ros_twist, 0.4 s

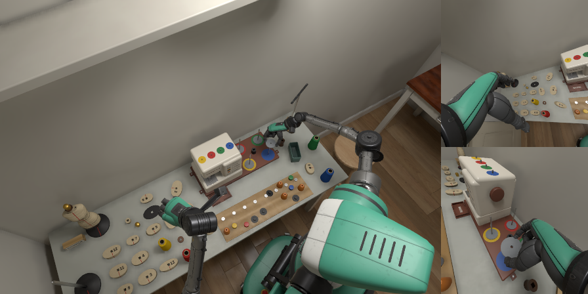R 493 -423 155, -10 39 -91, 97 23 -1, 31, tips 15 14 125, 15 75 125, 6 45 63, -10 42 56, -22 42 51. L 462 206 618, 0 0 -100, -100 0 0, 96, tips 15 12 123, 21 -106 124, 4 -106 125, -13 -107 122, -28 -104 102. Base. Camera 195 312 1507, 32 -36 -88, -79 -62 -4

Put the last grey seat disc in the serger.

right_twist: {linear: {x: 0.004, y: -0.001, z: -0.035}, angular: {x: 0.04, y: 0.00, z: 0.00}}
right_gripper: {position: 0.015}
right_thumb: {thumb_x: 0.000, thumb_y: 0.000, thumb_z: 0.000}
right_index: {index_x: 0.000, index_y: 0.000, index_z: 0.000}
right_middle: {middle_x: 0.000, middle_y: 0.000, middle_z: 0.000}
right_ring: {ring_x: 0.000, ring_y: 0.000, ring_z: 0.000}
right_little: {little_x: 0.000, little_y: 0.000, little_z: 0.000}
left_twist: {linear: {x: 0.000, y: 0.000, z: 0.000}, angular: {x: 0.00, y: 0.00, z: 0.00}}
left_gripper: {position: 0.096}
left_thumb: {thumb_x: 0.000, thumb_y: 0.000, thumb_z: 0.000}
left_index: {index_x: 0.000, index_y: 0.000, index_z: 0.000}
left_middle: {middle_x: 0.000, middle_y: 0.000, middle_z: 0.000}
left_ring: {ring_x: 0.000, ring_y: 0.000, ring_z: 0.000}
left_little: {little_x: 0.000, little_y: 0.000, little_z: 0.000}
cmd_vel: {linear: {x: 0.000, y: 0.000}, angular: {z: 0.000}}
